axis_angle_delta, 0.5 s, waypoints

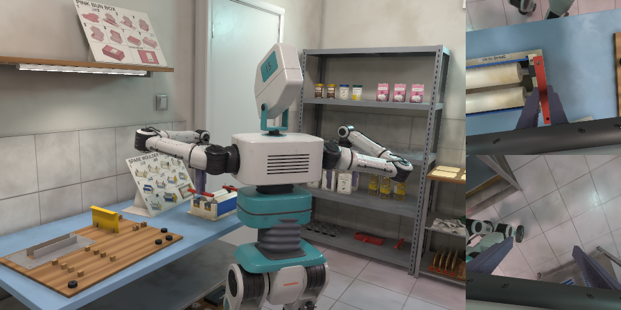R 220 -439 171, 0 0 -100, 0 -100 0, 128. L 399 208 132, 0 0 -100, -58 81 1, 17. Base. Camera -1252 620 635, 93 -32 -19, -32 -95 3

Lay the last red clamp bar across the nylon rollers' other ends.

right position: 0.0 0.0 0.0; rotation: 0.83 -0.55 0.04 0.1
left position: 0.5 -1.7 0.0; rotation: -0.64 -0.38 -0.67 0.7; gripper: 0.0
base: 0.0 0.0 0.0
